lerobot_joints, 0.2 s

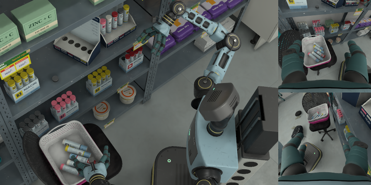R joints 79 120 -55 106 -34 83 -122, 339 -431 864, 51 60 -62, 56 -78 -29, 106, tips 19 -61 132, 19 62 132, -19 62 132, -19 -62 132. L joints 59 44 -24 97 -78 81 -113, 533 143 847, 28 -83 -48, -92 -37 10, 112, tips 19 66 131, 19 -66 131, -19 -66 131, -19 66 131. Torso joints 352. Camera 429 714 2256, -4 -53 -84, -99 -7 9
{"right_j1.pos": 79.1, "right_j2.pos": 120.4, "right_j3.pos": -55.4, "right_j4.pos": 105.6, "right_j5.pos": -33.7, "right_j6.pos": 82.6, "right_j7.pos": -122.0, "right_grip.pos": 95, "right_thumb_x.pos": 18.6, "right_thumb_y.pos": -60.9, "right_thumb_z.pos": 131.6, "right_index_x.pos": 18.6, "right_index_y.pos": 61.6, "right_index_z.pos": 131.6, "right_middle_x.pos": -18.6, "right_middle_y.pos": 61.6, "right_middle_z.pos": 131.6, "right_ring_x.pos": -18.6, "right_ring_y.pos": -61.6, "right_ring_z.pos": 131.6, "left_j1.pos": 58.7, "left_j2.pos": 44.4, "left_j3.pos": -23.6, "left_j4.pos": 97.0, "left_j5.pos": -77.5, "left_j6.pos": 81.1, "left_j7.pos": -113.0, "left_grip.pos": 100, "left_thumb_x.pos": 18.6, "left_thumb_y.pos": 66.1, "left_thumb_z.pos": 131.0, "left_index_x.pos": 18.6, "left_index_y.pos": -66.2, "left_index_z.pos": 131.0, "left_middle_x.pos": -18.6, "left_middle_y.pos": -66.2, "left_middle_z.pos": 131.0, "left_ring_x.pos": -18.6, "left_ring_y.pos": 66.2, "left_ring_z.pos": 131.0, "t1.pos": 351.7}

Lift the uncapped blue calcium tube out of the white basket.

{"right_j1.pos": 77.8, "right_j2.pos": 117.1, "right_j3.pos": -57.2, "right_j4.pos": 106.2, "right_j5.pos": -32.6, "right_j6.pos": 79.7, "right_j7.pos": -120.4, "right_grip.pos": 79, "right_thumb_x.pos": 18.6, "right_thumb_y.pos": -50.0, "right_thumb_z.pos": 131.0, "right_index_x.pos": 18.6, "right_index_y.pos": 51.1, "right_index_z.pos": 131.1, "right_middle_x.pos": -18.6, "right_middle_y.pos": 51.1, "right_middle_z.pos": 131.1, "right_ring_x.pos": -18.6, "right_ring_y.pos": -51.1, "right_ring_z.pos": 131.1, "left_j1.pos": 58.8, "left_j2.pos": 44.3, "left_j3.pos": -23.6, "left_j4.pos": 96.9, "left_j5.pos": -77.6, "left_j6.pos": 81.1, "left_j7.pos": -113.0, "left_grip.pos": 100, "left_thumb_x.pos": 18.6, "left_thumb_y.pos": 66.1, "left_thumb_z.pos": 131.0, "left_index_x.pos": 18.6, "left_index_y.pos": -66.2, "left_index_z.pos": 131.0, "left_middle_x.pos": -18.6, "left_middle_y.pos": -66.2, "left_middle_z.pos": 131.0, "left_ring_x.pos": -18.6, "left_ring_y.pos": 66.2, "left_ring_z.pos": 131.0, "t1.pos": 351.6}
